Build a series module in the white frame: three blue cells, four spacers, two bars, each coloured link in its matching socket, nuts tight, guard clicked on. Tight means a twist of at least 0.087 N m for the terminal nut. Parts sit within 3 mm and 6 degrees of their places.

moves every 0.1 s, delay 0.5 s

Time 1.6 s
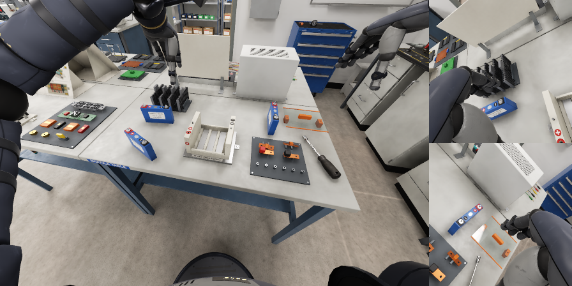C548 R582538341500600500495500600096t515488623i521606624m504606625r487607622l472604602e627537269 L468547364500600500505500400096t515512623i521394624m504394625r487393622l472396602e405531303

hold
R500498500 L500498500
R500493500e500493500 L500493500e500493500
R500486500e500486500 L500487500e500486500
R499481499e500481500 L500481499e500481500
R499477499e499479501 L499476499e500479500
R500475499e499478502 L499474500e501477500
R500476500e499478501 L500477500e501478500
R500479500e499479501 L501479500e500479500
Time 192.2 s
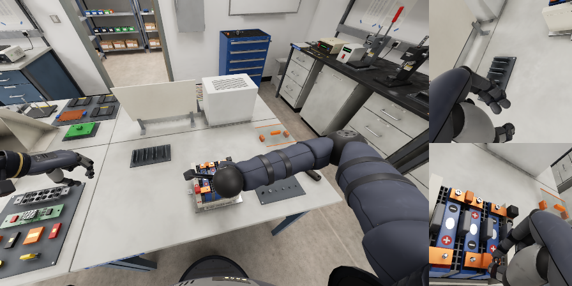C548 R504629318500600499516501599000t515535624i516555626m507545563r490542556l478542551e580574312 L392607310500600499447500415019t515470624i524436625m507436625r490460566l478461560e360558214

R486511498e486506501
R492515499
R497510499
hold
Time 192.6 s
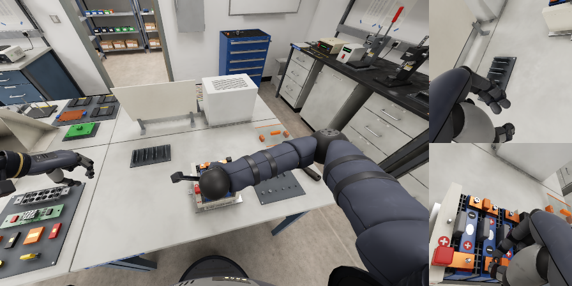C548 R495630317501600499513501599000t515535624i516555626m507545563r490542556l478542551e571575314 L392607310500600499447500415019t515470624i524436625m507436625r490460566l478461560e360558214

R500500500t503511497r500501500
hold
R500500500
R500501500501502500500
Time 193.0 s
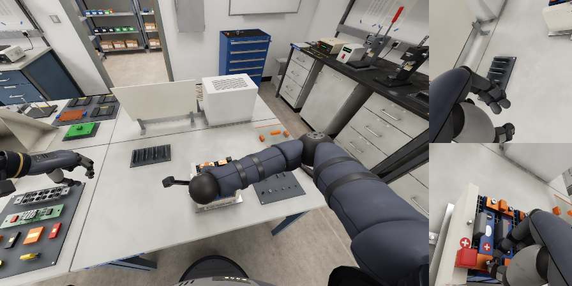C548 R490634316501600499513501599000t515535624i516555626m507545563r490542556l478542551e564578315 L392607310500600499447500415019t515470624i524436625m507436625r490460566l478461560e360558214

R500503500502504501500
R500503500501504501500
R500503500
hold
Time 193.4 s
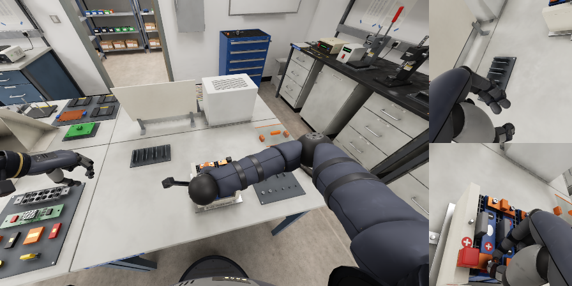C548 R490634316500600499513501599000t516535624i516555626m507545563r490543556l478542551e563578315 L392607310500600499447500415019t515470624i524436625m507436625r490460566l478461560e360558214

R500501501
R499500500
R500500499
hold
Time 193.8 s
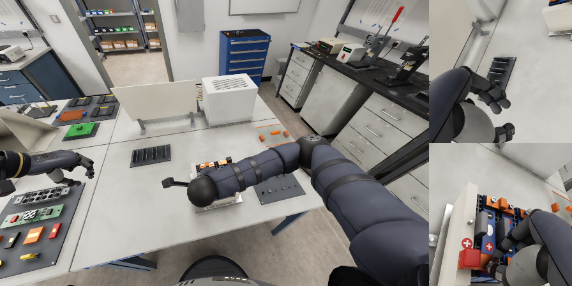C548 R490635317500600501518499598000t516535624i516555626m507545563r490543556l478542551e563580314 L392607310500600499447500415019t515470624i524436625m507436625r490460566l478461560e360558214

R502500499
hold
R501501501t501512496
R500502501
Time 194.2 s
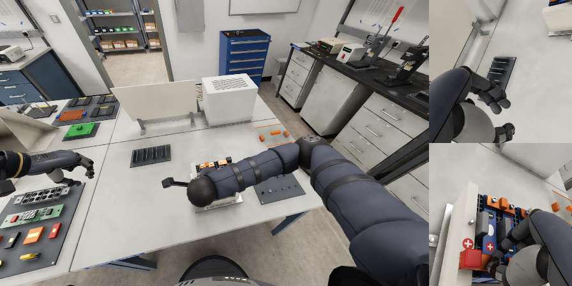C548 R489636317500600501518499598000t516535624i516555626m507545563r490543556l478542551e562580314 L392607310500600499447500415019t515470624i524436625m507436625r490460566l478461560e360558214

R499502500
hold
hold
R500501500t500509497i501491497
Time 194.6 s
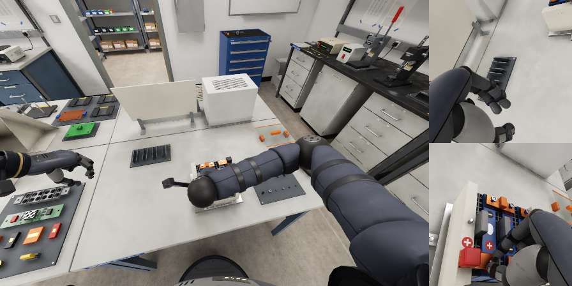C548 R490636316500600501517499598000t516535624i516555626m507545563r490543556l478542551e563580314 L392607310500600499447500415019t515470624i524436625m507436625r490460566l478461560e360558214

R500500500t500503499i500497499
Rt500499500i500501500
Rt501498500i500502500
Rt501497500i500503500
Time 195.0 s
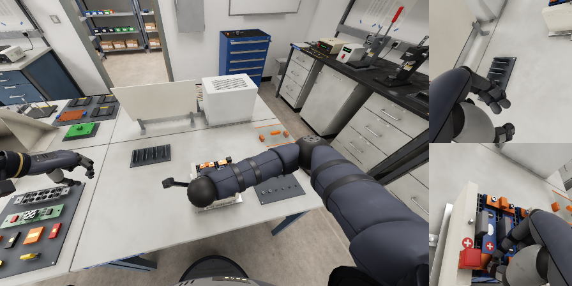C548 R490636317500600501518499598000t516535624i516555626m507545563r490543556l478542551e563580314 L392607310500600499447500415019t515470624i524436625m507436625r490460566l478461560e360558214

R500499500t500496500i499504500
R500493500t500496500i499507500m500500502r500498503l501498502
R501487500t499499500m500499507r500497504l500499503
R507485501m500499505r500498507l500498506
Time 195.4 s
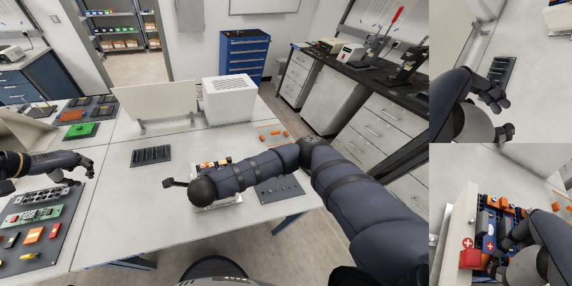C548 R490636317500600501517499598002t515533624i516556626m507545563r490543556l478542551e563580314 L392607310500600499447500415019t515470624i524436625m507436625r490460566l478461560e360558214

R515486502
R524492503500501500500m499499504r500499503l500500503e523490499
R531498504r500500502l501500502e530491496
R533502504500502500500r500500502e533494493
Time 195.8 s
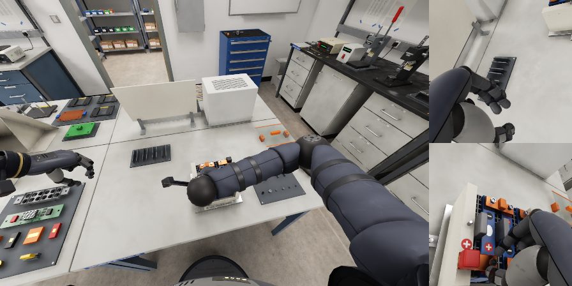C548 R490634317500600501517499598009t516529624i515562626m507545564r490542558l478541552e563580314 L392607310500600499447500415019t515470624i524436625m507436625r490460566l478461560e360558214

R533504504m500500502e533496490
R537506504500502500500m500501502r500500501l500500501e538494487
R541507504500502500500r500500501
R536507504500502500500
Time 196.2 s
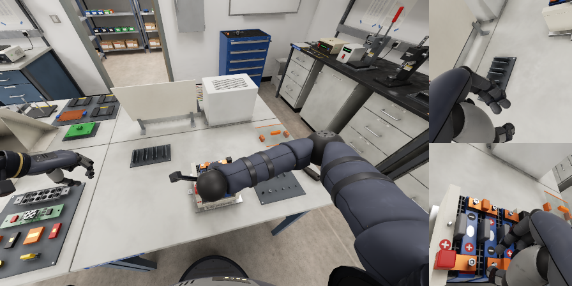C548 R498629318500600501518499598009t515530624i515564626m506543571r490540564l478540558e569576314 L392607310500600499447500415019t515470624i524436625m507436625r490460566l478461560e360558214

R530507504
R535511504500502500500
R544516505500503500500e539493472
R551521506500503500500e541491466
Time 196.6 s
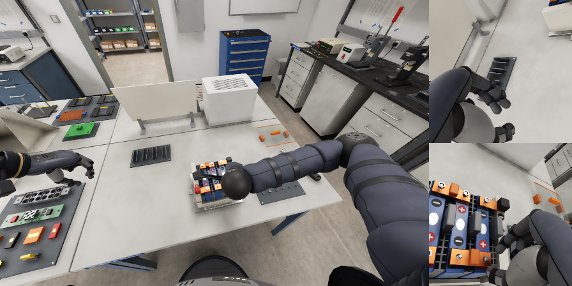C548 R513632319499600501521499598009t515530624i515564626m506543573r490540565l479539559e585574310 L392607310500600499447500415019t515470624i524436625m507436625r490460566l478461560e360558214

R554525507500503500500e540492462
R554527506e534494461
R549528505500502500500e525496467
R534525504500502500500
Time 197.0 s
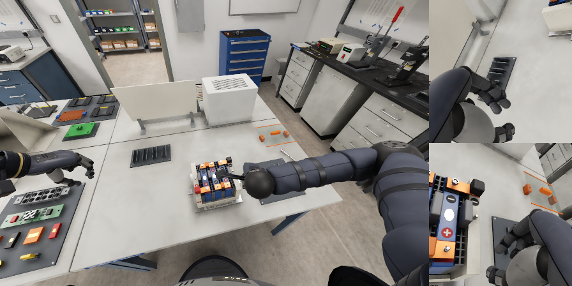C548 R529636321499600501524499597009t515530624i515564626m506543574r490540566l479539559e601572301 L392607310500600499447500415019t515470624i524436625m507436625r490460566l478461560e360558214

R518521502
R507512501500501499500
R502504501
hold
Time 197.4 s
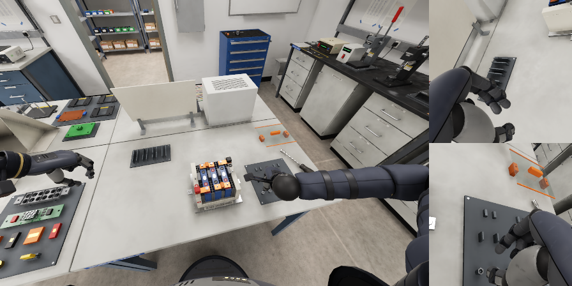C548 R552647324500600501527499596009t515530624i515564626m506543574r490540566l479539559e617569285 L392607310500600499447500415019t515470624i524436625m507436625r490460566l478461560e359558214

hold
R500507499
R500515498500501501500
R500516498
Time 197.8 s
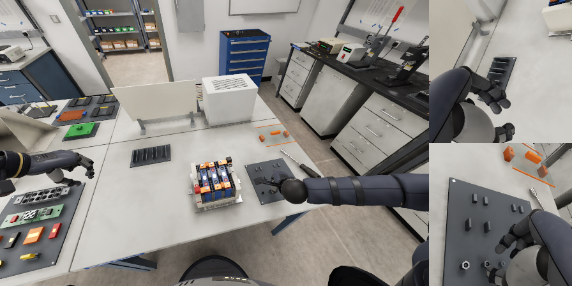C548 R560655325500600500529500596009t515530624i515564626m506543574r490540566l479539559e621569279 L392607310500600499447500415019t515470624i524436625m507436625r490460566l478461560e360558214

R500511500
R500506500
hold
hold
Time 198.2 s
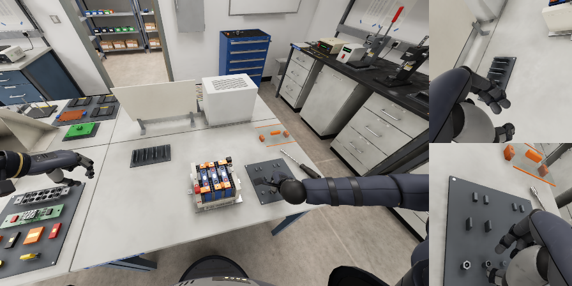C548 R560657325500600500530500596009t515530624i515564626m506543574r490540566l479539559e621570280 L392607310500600499447500415019t515470624i524436625m507436625r490460566l478461560e360558214

hold
R500500500499499499500t500505500i501494500
R500500501
Rt500505500i501493500
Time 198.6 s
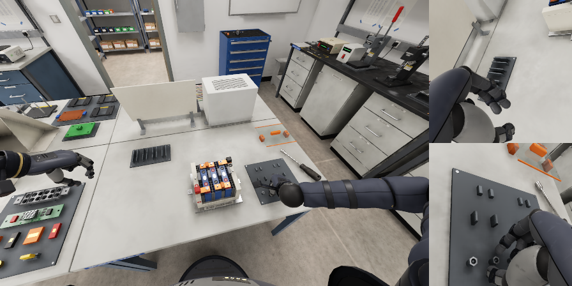C548 R560661324499600500530500595009t515530624i515564626m506543574r490540566l479539559e620572280 L392607310500600499447500415019t515470624i524436625m507436625r490460566l478461560e360558214

Rt500504500i500494500
Rt500504500i500494500
Rt500502499i500495498
Rt501506497i502491496m500500498r500500498l500500499
R500499499t501511496i502488495m500500497r500500497l501500497
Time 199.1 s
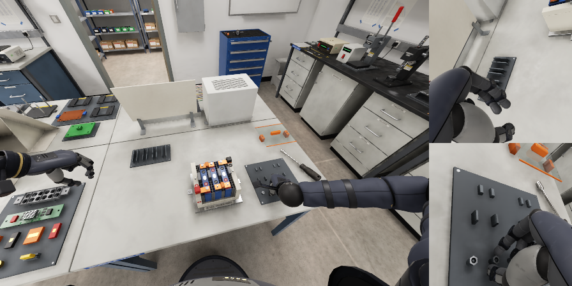C548 R560661325500600499529500596003t515533624i516560626m506543574r490540566l479539559e620572280 L392607310500600499447500415019t515470624i524436625m507436625r490460566l478461560e360558214

R498491499t501513496i502490496m500500497
R494482499m500500497r500500497l501501497
R481474498500498500500m500500497r500500497e496493509
R467469497500497500500t502511497m500500497l500500498e488494520
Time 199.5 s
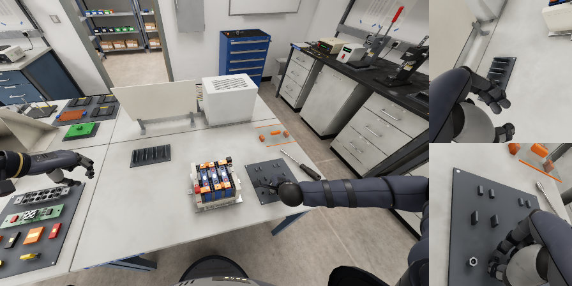C548 R560661325500600500529500596000t515535625i516556627m506543574r490540566l479539559e620572280 L392607310500600499447500415019t515470624i524436625m507436625r490460566l478461560e360558214

R457467496500497500500i501489496m500500497r500500497l500500498
R452467495500496500500
R449468495500495500500m500500497r500501497l500501498e467501535
R450471495499496500500e460499537
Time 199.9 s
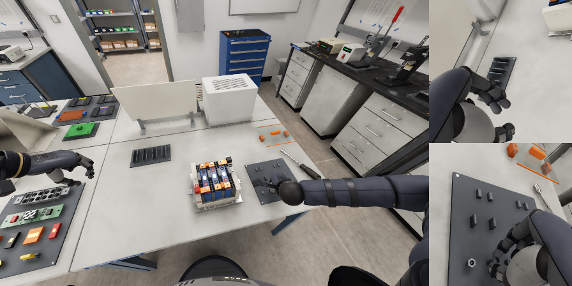C548 R559657324500600500529500596000t514536624i516556626m506544571r490540563l479540556e620571280 L392607310500600499447499415019t515470624i524436625m507436625r490460566l478461560e360558214

R456479495499496499500m500500497l500501498
R463486496500497500500m500501498r499501499
R469491497500497500500
R473494497500497500500
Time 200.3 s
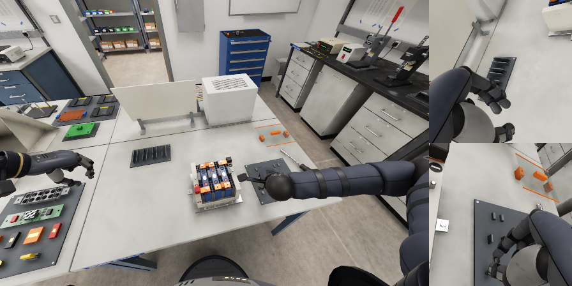C548 R541643323500600500524500597000t515536624i516556625m506544567r491540559l479540554e613570291 L392607310500600499447499415019t515470624i524436625m507436625r490460566l478461560e360558214

R475496497m500500499r500501499e475502513
R476497497500498501500e475501511
R478498498500498500500
R481499498500498500500
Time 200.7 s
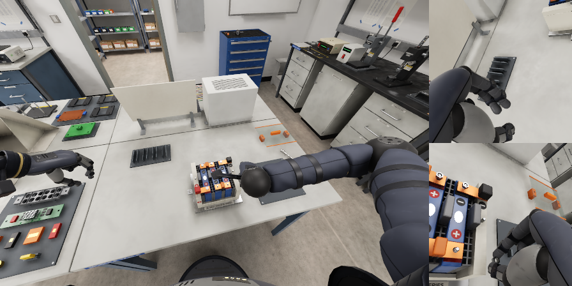C548 R522633321500600500519500598000t515536624i516556625m506544564r490541557l478541552e597571304 L392607310500600499447499415019t515470624i524436625m507436625r490460566l478461560e360558214

R482500498
R483501498500498500500
R488506498
R493511499
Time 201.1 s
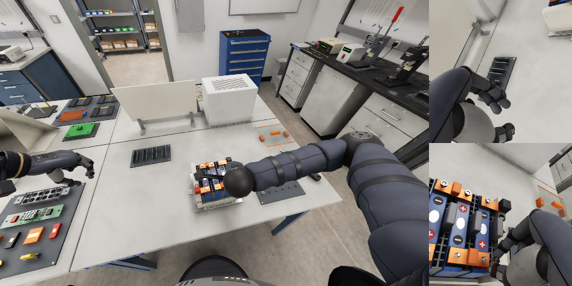C548 R510631320500600500515500599000t515536624i516556625m506545563r490542556l478541551e585573310 L392607310500600499447500415019t515470624i524436625m507436625r490460566l478461560e360558214

R497508500
R500503500
hold
hold
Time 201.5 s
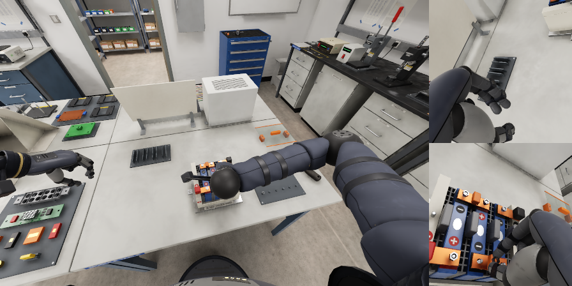C548 R502631319501600500513500599000t515536624i516556625m506545563r490542556l478541551e577574313 L392607310500600499447500415019t515470624i524436625m507436625r490460566l478461560e360558214

R500501499500502502500
R500503499500504503500
R500504500
R500503501
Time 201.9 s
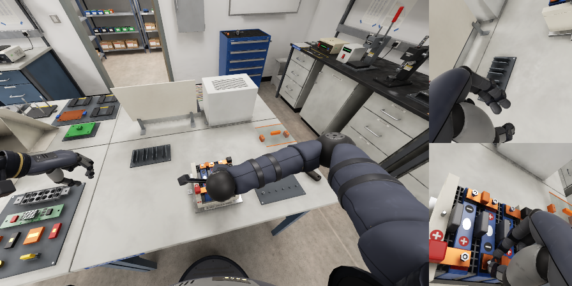C548 R500634319501600500512500599000t515536624i516556625m506545563r490542556l478541551e575576313 L392607310500600499447500415019t515470624i524436625m507436625r490460566l478461560e360558214

hold
R499501500
hold
R500500499
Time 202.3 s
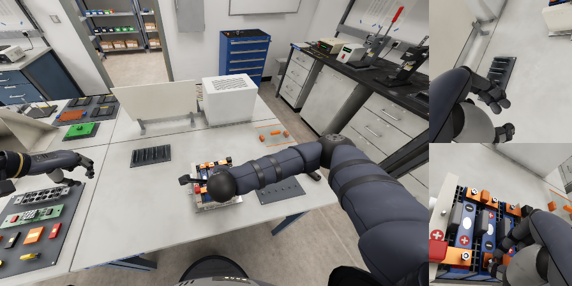C548 R500635318498600500515501599000t515536624i516556625m506545563r490542556l478541551e575578312 L392607310500600499447500415019t515470624i524436625m507436625r490460566l478461560e360558214

R501500499
hold
R502501500e499496501
Re500497501
